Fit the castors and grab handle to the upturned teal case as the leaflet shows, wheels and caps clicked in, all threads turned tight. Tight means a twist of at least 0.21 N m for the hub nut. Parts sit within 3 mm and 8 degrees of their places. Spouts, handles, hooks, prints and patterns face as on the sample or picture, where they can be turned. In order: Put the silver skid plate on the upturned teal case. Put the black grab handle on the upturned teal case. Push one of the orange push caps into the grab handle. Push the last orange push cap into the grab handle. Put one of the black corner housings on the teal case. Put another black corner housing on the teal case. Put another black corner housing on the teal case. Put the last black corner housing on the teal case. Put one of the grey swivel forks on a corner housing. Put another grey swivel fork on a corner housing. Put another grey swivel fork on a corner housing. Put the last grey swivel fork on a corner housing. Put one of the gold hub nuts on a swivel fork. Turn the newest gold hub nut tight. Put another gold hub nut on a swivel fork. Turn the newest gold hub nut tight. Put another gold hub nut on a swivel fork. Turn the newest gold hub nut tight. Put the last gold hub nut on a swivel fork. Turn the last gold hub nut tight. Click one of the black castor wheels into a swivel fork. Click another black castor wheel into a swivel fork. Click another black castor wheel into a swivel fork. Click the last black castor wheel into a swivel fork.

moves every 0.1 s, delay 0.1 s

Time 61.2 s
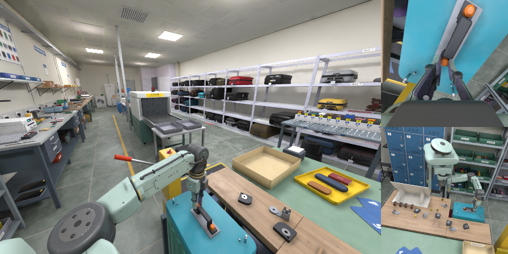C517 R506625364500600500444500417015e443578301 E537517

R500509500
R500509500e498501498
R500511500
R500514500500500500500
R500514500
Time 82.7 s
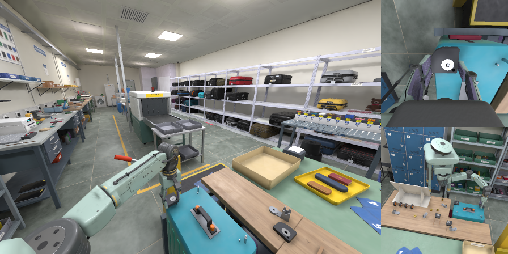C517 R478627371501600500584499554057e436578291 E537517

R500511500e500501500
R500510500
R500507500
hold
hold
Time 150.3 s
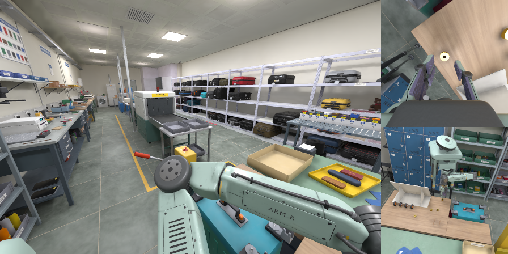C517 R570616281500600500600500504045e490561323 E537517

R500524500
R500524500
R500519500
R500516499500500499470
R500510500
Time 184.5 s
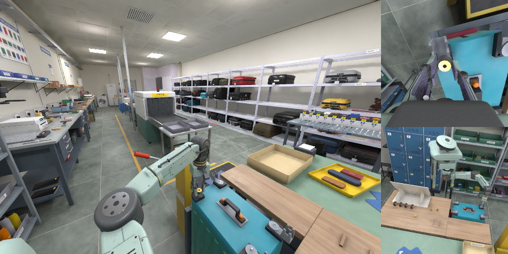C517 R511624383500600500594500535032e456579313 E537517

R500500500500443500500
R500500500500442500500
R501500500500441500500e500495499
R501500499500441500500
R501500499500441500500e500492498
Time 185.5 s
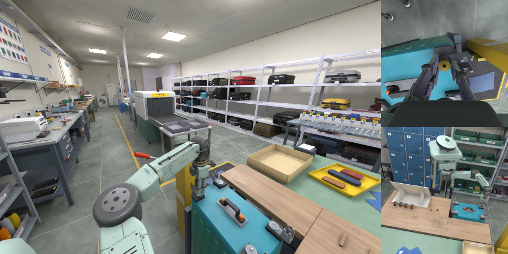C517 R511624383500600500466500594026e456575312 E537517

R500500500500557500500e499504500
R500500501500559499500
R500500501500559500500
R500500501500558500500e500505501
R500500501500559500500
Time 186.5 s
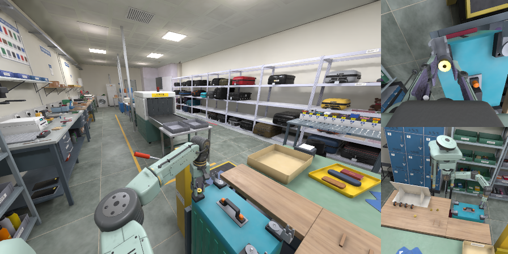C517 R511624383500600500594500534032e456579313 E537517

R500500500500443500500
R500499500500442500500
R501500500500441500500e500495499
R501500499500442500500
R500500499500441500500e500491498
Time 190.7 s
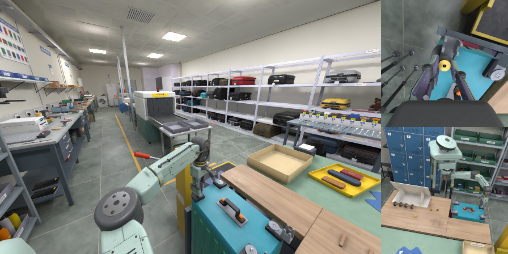C517 R511624383500600500574500567025e456578313 E537517

R500500501500537500507
R499500500500511500500
R500500500500479500500
R500500499500456500500e499498499
R500500500500444500500
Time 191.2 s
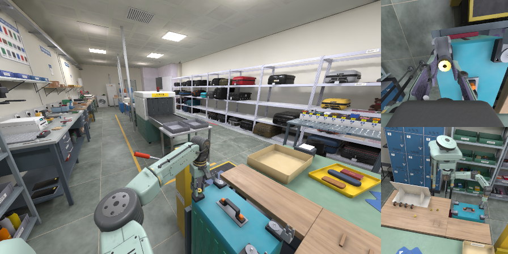C517 R511624383500600500586500550032e456579313 E537517

R500500500500443500500e499495498
R500500500500442500500
R500500500500442500500e500492498
R501500499500441500500
R500500500500445500483e500493498
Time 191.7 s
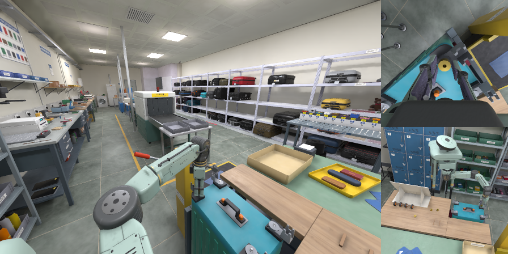C517 R511624383500600500512500599032e456577312 E537517

R500500501500465500500
R499500501500491500500
R500500501500522500500
R500500501500545500500e500504501
R500500501500556500500
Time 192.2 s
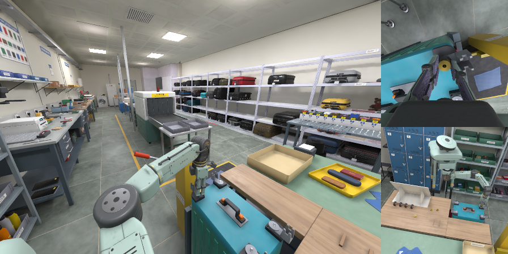C517 R511624383500600500482500598026e456575312 E537517

R500500501500559499500e499504500
R501500501500559499500
R500500500500493500500
hold
hold
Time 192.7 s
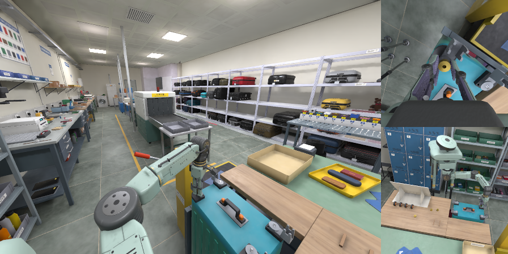C517 R511624383500600500534500594026e456578312 E537517

hold
hold
R502499500500506500500
R502499500501514500500e500499500
R502499500501520499500
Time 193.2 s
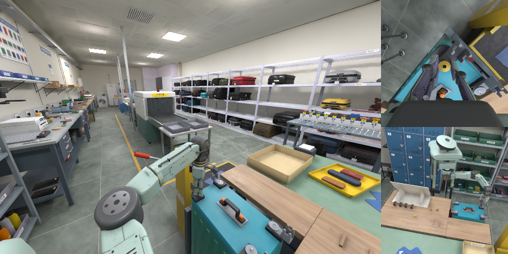C517 R511624383499600500530501595025e456578313 E537517

R501499500500522499500
R502499500500522500500
R501499500500521500500e501500501
R501499500500514500500
hold
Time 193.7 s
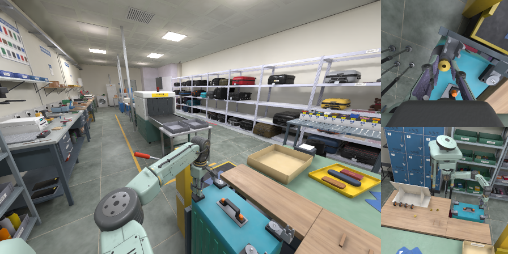C517 R511625383500600500560500580026e456579313 E537517

hold
hold
R501499500500500500510
R501499500500500500508
hold
hold
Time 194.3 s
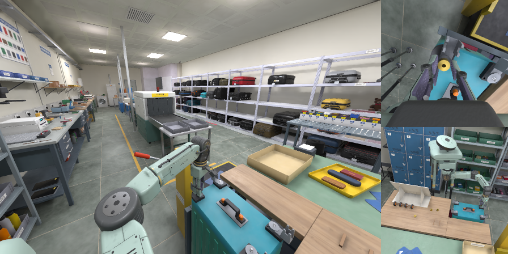C517 R512624383500600500562500579031e456578313 E537517

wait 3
R499500500
hold
R499500500
hold
hold
R500488499
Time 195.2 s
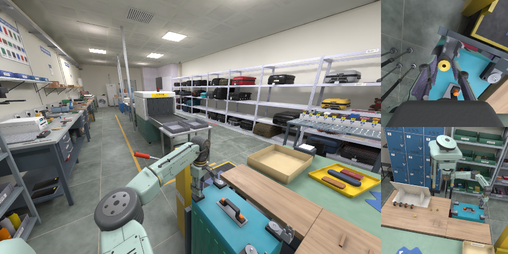C517 R511624383500600500562500578033e456578313 E537517

R503476496500501500511
R517472486500502500500e504484499
R531478475500503500500e505485500
R540486468500504500500e506488501
R542492465500504500500
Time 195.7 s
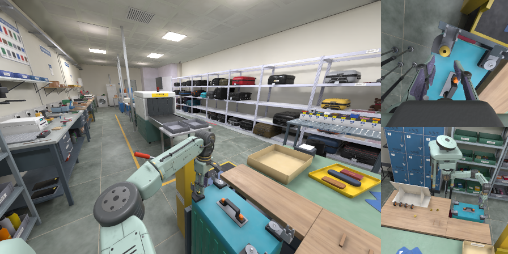C517 R517615377500600500564500577044e458573312 E537517

R542497464499504500500
R543499464499504500500
R544500464499504499500e513497508
R543500465500504499500e515494508
R543500464500504499500e519492509
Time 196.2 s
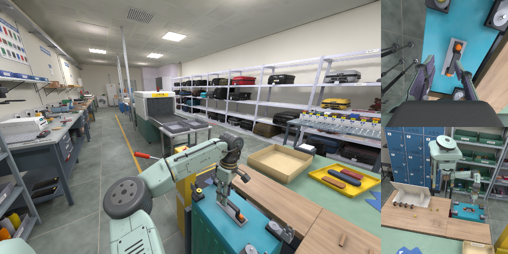C517 R539612359500600500569500572044e462571315 E537517

R542500464499504500500
R542500465499504500500
R542500465499504499500
R543500465500504499500e530493511
R543500465500505500500e533491510
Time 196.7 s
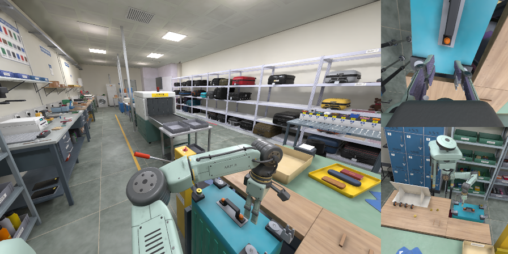C517 R561612340500600500574500567044e474568320 E537517

R543500464500505500500e536492510
R542500465499504499500e537494509
R543500465499504499500e540495508
R543500464500504500500e543494506
R542501465500504500500e544493503
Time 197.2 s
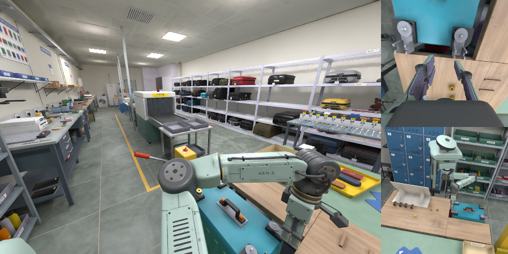C517 R581613323500600500579500562044e494564325 E537517

R542501464500504499500
R542503465500504499500
R540505467500504500500
R532508474500503500500
R521509482500502499500e523502498
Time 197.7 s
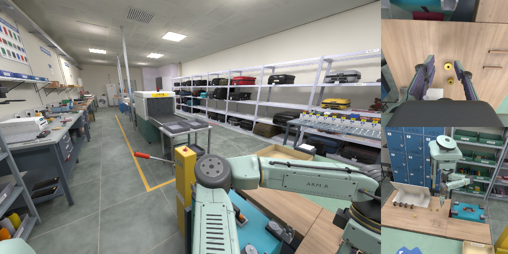C517 R602613305500600500583500556044e518561325 E537517

R511506491499501499500e510501499
R505502496
hold
R500501500
hold
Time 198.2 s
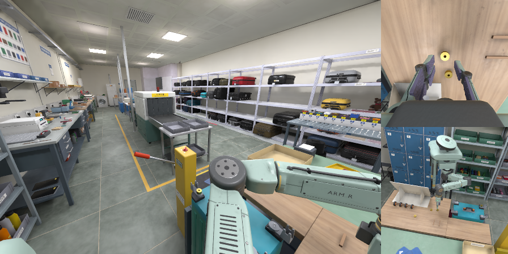C517 R611616298500600500585500553044e525562325 E537517

hold
hold
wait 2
R500509500
R501519501
R501525501
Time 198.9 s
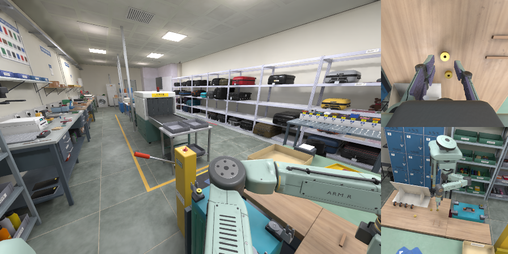C517 R611617298500600500584500553044e524563325 E537517

R501524500
R500519500
R500515500500500500471e500503501
R500510500e500500500
R500505500e500500500
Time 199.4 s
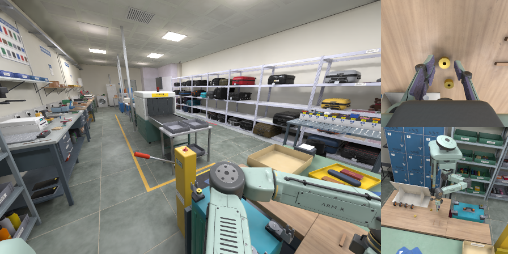C517 R611628298500600500585500553044e525568326 E537517

R500502500e499502501
hold
hold
hold
hold
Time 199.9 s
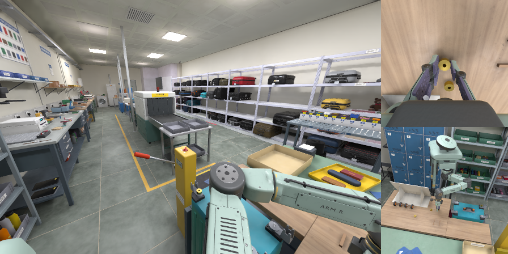C517 R611630299500600500585500553026e525568327 E537517

R497486501
R492472503500499500500
R479463508500497499500
R464464513500496500500
R453473517500495500500e450487497
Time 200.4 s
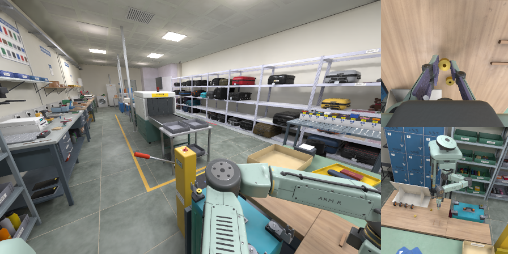C517 R607621300501600500584500555025e520564326 E537517

R449483519500495501500e446492496
R445491520500494501500e442498494
R443495521500494501500e441504492
R443499521500494501500e441507489
R444501521499494501500e443510486
